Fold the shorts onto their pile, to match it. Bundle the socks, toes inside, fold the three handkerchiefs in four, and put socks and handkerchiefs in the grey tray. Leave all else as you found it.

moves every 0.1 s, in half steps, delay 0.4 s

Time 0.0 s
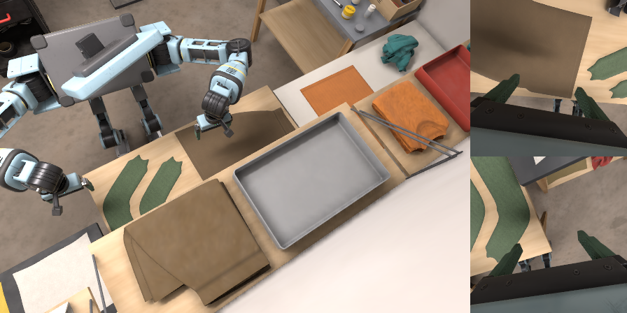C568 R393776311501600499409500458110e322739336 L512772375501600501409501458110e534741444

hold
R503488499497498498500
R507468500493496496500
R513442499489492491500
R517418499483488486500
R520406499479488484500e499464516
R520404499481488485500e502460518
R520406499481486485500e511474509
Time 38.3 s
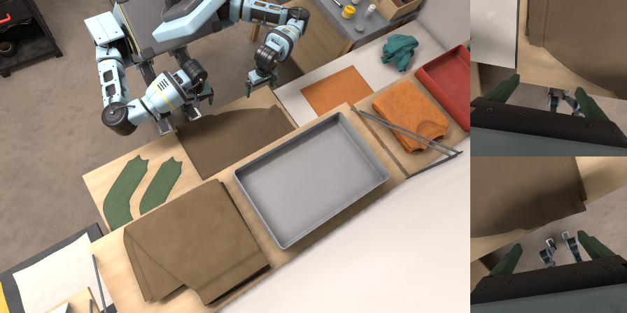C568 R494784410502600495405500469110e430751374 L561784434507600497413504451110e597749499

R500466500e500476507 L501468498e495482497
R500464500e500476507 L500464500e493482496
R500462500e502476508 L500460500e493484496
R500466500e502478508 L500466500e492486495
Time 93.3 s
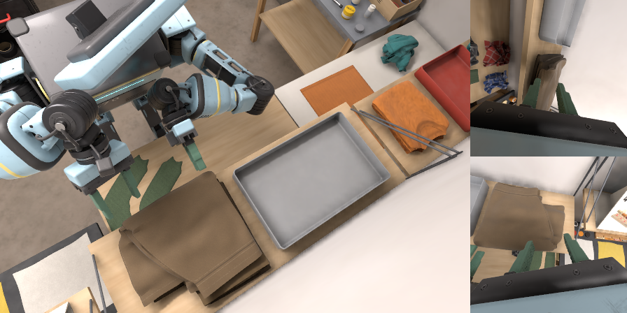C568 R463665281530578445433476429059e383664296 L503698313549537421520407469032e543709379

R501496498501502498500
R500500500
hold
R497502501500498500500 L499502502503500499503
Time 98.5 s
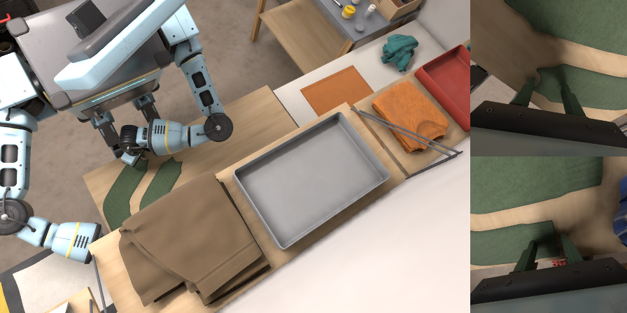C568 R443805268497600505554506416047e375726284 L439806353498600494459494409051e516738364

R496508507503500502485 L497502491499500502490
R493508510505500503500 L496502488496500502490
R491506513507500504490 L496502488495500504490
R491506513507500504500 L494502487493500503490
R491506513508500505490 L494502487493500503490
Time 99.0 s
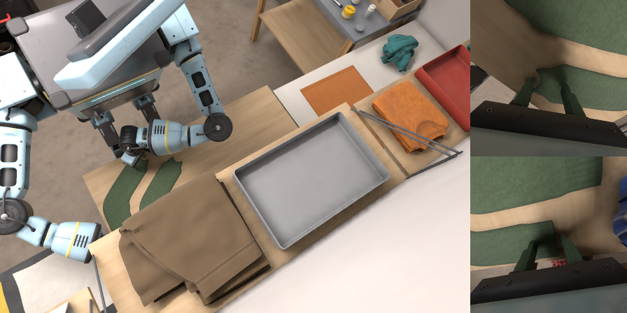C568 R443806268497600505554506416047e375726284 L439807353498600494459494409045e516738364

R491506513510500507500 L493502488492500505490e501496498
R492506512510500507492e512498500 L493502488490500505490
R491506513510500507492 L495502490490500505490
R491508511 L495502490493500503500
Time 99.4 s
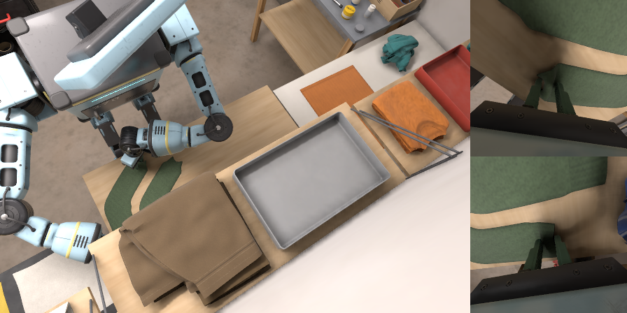C568 R443806269496600507553508416024e374726284 L438807351496600492459491409028e516738364

R493508507
hold
L498502499499500502500
L498502499499500502495
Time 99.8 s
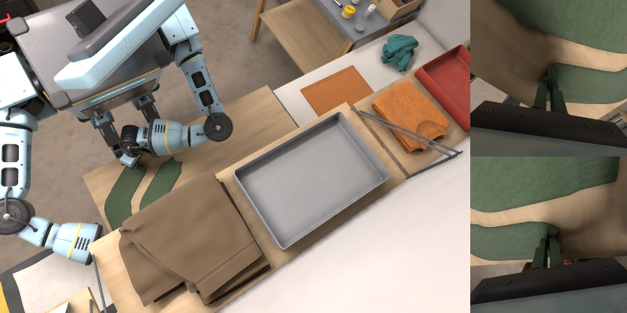C568 R442806271492599513553515416006e376725284 L437807349494599485459484410008e516738364

hold
L500502500
hold
hold
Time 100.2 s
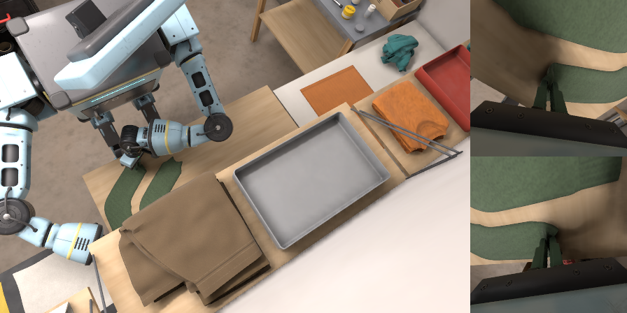C568 R442806271492599513553516416006e376726284 L437806348493599484460483410008e516738364

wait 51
R496496507 L501490498
R497482508 L504476498
R506462506502500501495 L508460498
R513452506 L514448497
R526454505 L525450498
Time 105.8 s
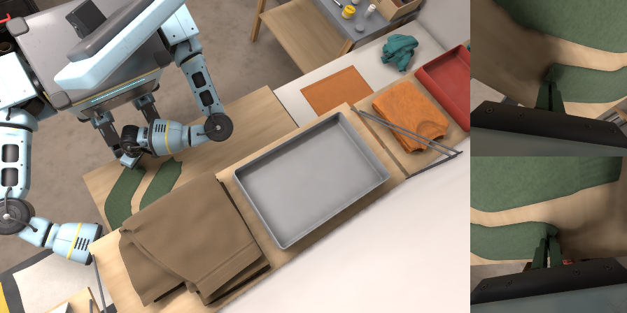C568 R441806272492599514553516416006e376726284 L437806348493598484460483410003e516738364

R537466505 L536456500e535464509
R547478502 L547466502e544466517
R553484496 L552476501e547472526
R557492494 L557486501
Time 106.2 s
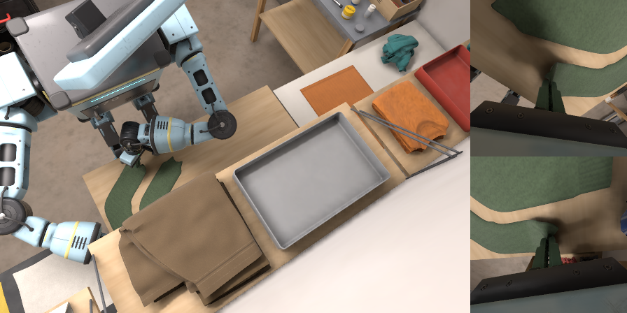C568 R443797273491599514553517417004e375723283 L439797347493598484460482410003e519734364

R558500495 L557496501
R557512497 L557508501
R554520497 L556518498
R550528497 L552526498
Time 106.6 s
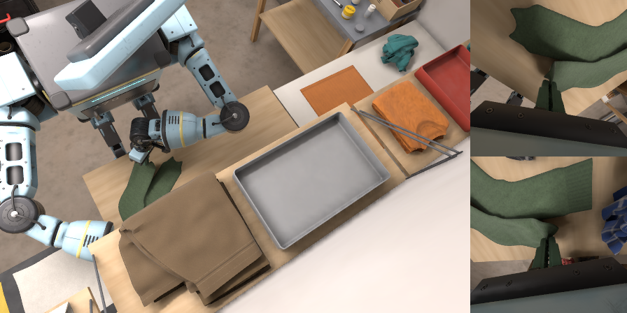C568 R454792273491598515553518417004e384721284 L450790348493598484460482410003e528727368

R547532495 L547534497e529502533
R539534495 L540542497
R532530495 L531544496
R522524495 L520540499
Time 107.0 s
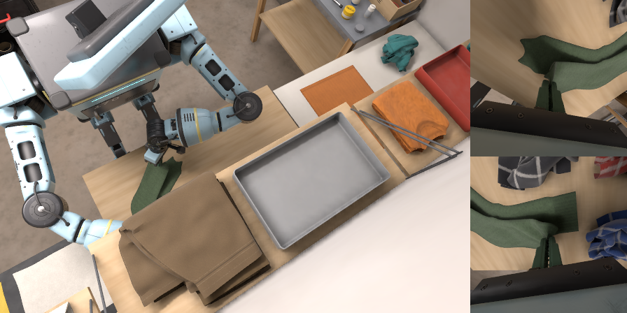C568 R466795272490598515552518417004e398723288 L462792348493599484460483410003e538725377

R511518498 L512532500
R504510498 L506516499
hold
L500500500
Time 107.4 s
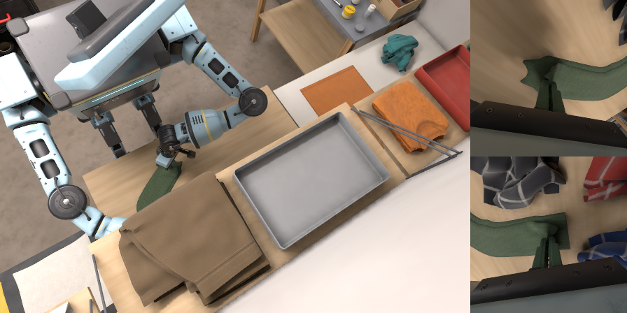C568 R474802272491598515553518417004e411728294 L470801347493599485460483410003e543728384

hold
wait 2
R504502493493500496514 L499500504507500497514
R508502488487500491528e483488486 L500500507513500494528
R507500486487500491500 L503500509515500491500
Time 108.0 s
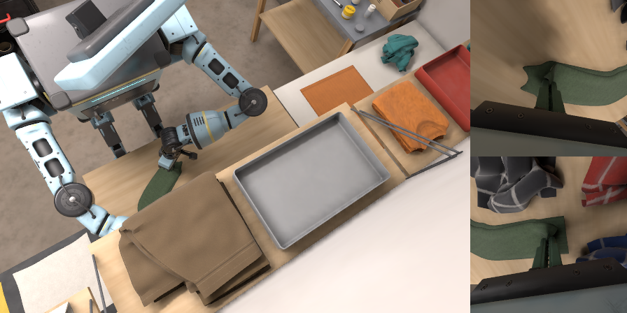C568 R475804271491598515553518417004e413729296 L471804347493599484460483410003e544730385

R509498487488500492519 L504500512515500491517
R508500488490500493500 L506500516513500494500
R508496488492500495503 L506498513509500497509
R505488492495500497500 L505498510
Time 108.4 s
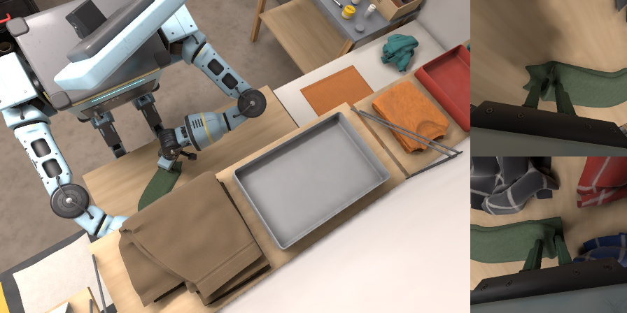C568 R476804269495599509553510416031e412728295 L472804348496599491459490409031e542729384

R501480498495500497500 L503500509
R490470508490500493500 L503502507496500502500
R476462518485500490500 L501504503491500503500e511498512
R460464524480500490500 L500506500488500507500
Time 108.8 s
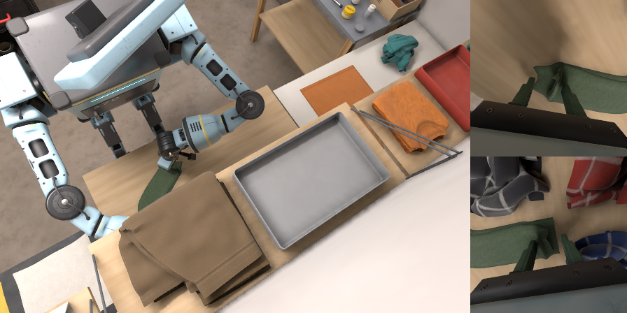C568 R478803267499600502553502415047e409727293 L473804351500600499459499409053e541728381

R448470528480500487500 L500512500487500506500
R439472532482502488500e414468475 L500512500490500505500
R431474536483512489500e418470482 L500506500493500503500
R438480533488516492500
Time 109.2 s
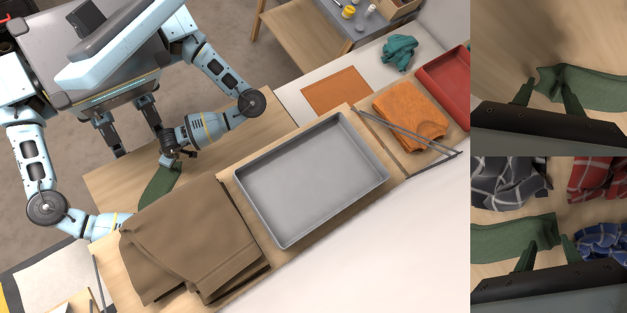C568 R474796269505600492553491416047e401722288 L473805352498600495459494409053e542728383

R465490518495510497500
hold
R502502501
hold
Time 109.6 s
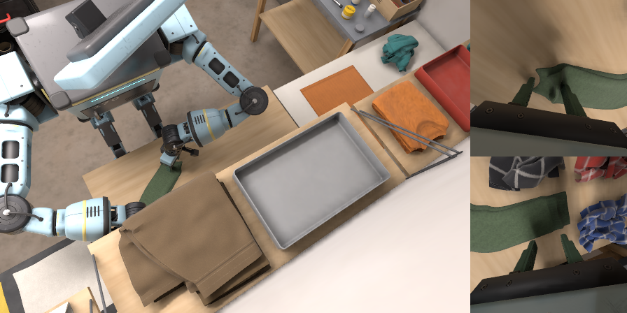C568 R460790276513596477546474415047e381715283 L473806352495599488459487410053e544730387

R491500499502504501503 L499506497499500502490
R469498496506514502500 L497506493496500502500
R452494497509522501500 L494504484492500505484
R445494497511524502500 L492504483490500505500
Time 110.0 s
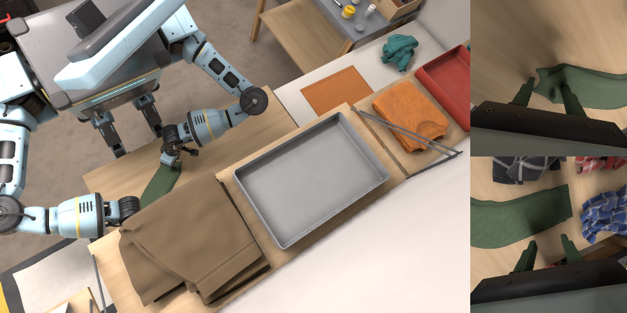C568 R458790278513596476544472414047e377714282 L473806352495599489459488409053e544730387

R443494496511526502500 L493504486487500506488
R445494497511526502500 L494506484485500509500
R446494495511526502504 L494506484486500507490
R447496497512526500500e456490505 L492508483
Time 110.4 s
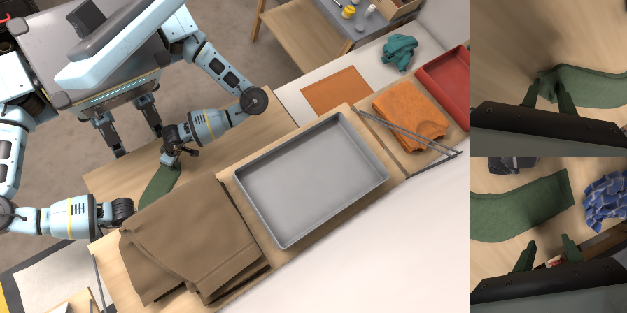C568 R450789277510597479534477409050e372714282 L473806351494599486460485410034e544730387

R446496495512526500500 L493506488496500502494
R446494495511524502500 L493508488498500503494
R446492495511524502504
R446492498511526502500
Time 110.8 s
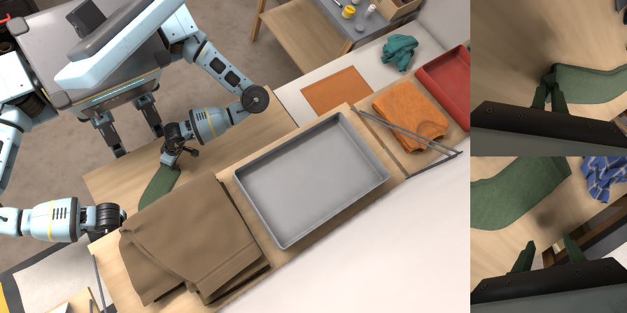C568 R438787276505599485515485402054e361714282 L472806349490597477460475412012e546732390

R445494497511526502500
R446494495511526502500
R454496497509522501500
R478498497
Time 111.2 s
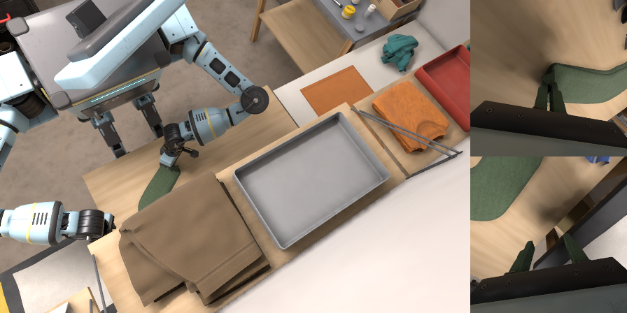C568 R426786276502600493495493400058e351712284 L471806348490597477461475412006e545732389

R496500499502502501500
hold
hold
hold
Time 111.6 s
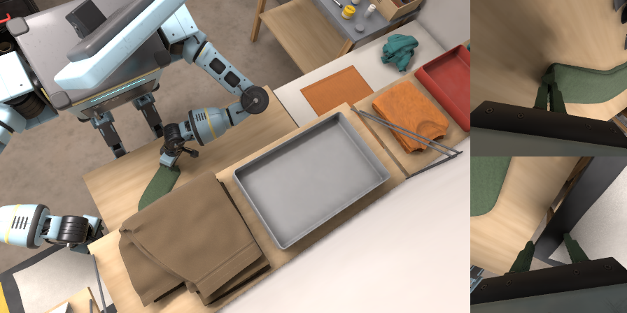C568 R415784275501600500478500402058e341712287 L471806348490597477461475412006e545733389

hold
R499502497
hold
R499502497
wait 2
L497498493503500499500
L495488492507500497500
L495474490513502494490e486470467
